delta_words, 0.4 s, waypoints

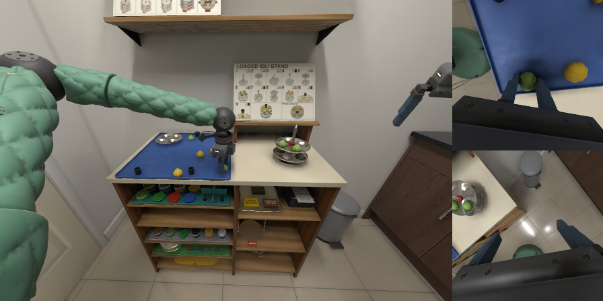R 468 117 323, 16 94 30, 88 0 -47, 110. L -12 376 521, 0 100 0, 37 0 93, 34. Base. Camera 398, 0 49 87, 100 0 0

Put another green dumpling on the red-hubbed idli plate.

R left 1 tipaway 0 L right 14 up 46 away 4 ccw 1 close 1 B500500500
